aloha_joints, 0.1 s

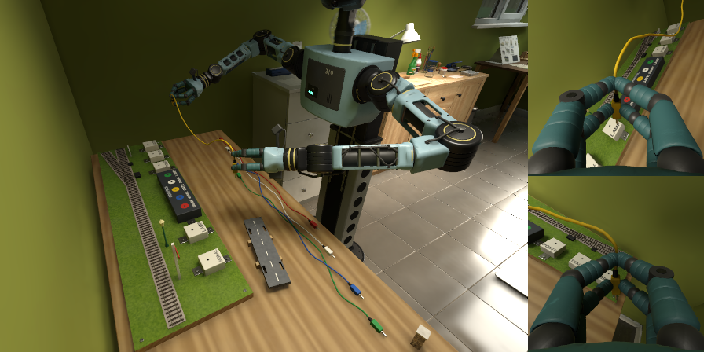R joints 31 101 -51 114 137 3 21, 554 -411 220, 92 22 -33, 34 -86 38, 0, tips 19 -3 130, 19 6 132, -19 10 131, -19 -11 131. L joints 43 78 -59 119 135 -6 -2, 542 179 220, 70 -69 -20, -67 -54 -51, 0, tips 19 4 130, 19 -5 132, -19 -10 131, -19 11 130. Torso joints 678. Base. Camera 818 783 605, -43 -72 -55, -87 50 3
[0.755, 1.360, -1.024, 2.070, 2.352, -0.105, -0.034, 0.00, 0.019, 0.004, 0.130, 0.019, -0.005, 0.132, -0.019, -0.010, 0.131, -0.019, 0.011, 0.130, 0.550, 1.764, -0.893, 1.981, 2.389, 0.058, 0.373, 0.00, 0.019, -0.003, 0.130, 0.019, 0.006, 0.132, -0.019, 0.010, 0.131, -0.019, -0.011, 0.131, 0.678, 0.000, 0.000, 0.000]

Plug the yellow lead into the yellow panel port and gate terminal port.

[0.628, 1.154, -0.955, 2.022, 2.432, 0.231, -0.060, 0.00, 0.019, -0.026, 0.109, 0.019, 0.040, 0.091, -0.019, 0.033, 0.096, -0.019, -0.030, 0.097, 0.424, 1.559, -0.747, 1.908, 2.593, 0.274, 0.308, 0.00, 0.019, 0.027, 0.108, 0.019, -0.038, 0.090, -0.019, -0.033, 0.094, -0.019, 0.033, 0.094, 0.679, 0.000, 0.000, 0.000]
